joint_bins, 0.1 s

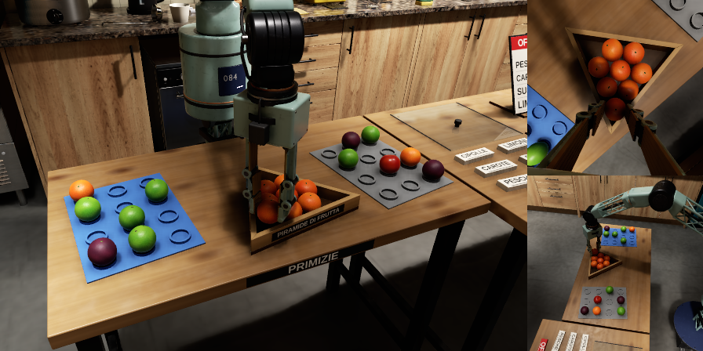R joints 22 63 61 0 57 38, 970 -387 79, 0 0 -100, 87 50 0, 51. Torso joints 149. Base. Camera 1545 -789 591, -70 47 -53, 55 84 2

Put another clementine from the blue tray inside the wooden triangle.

128 128 129 128 127 128 70 128 128 128 128
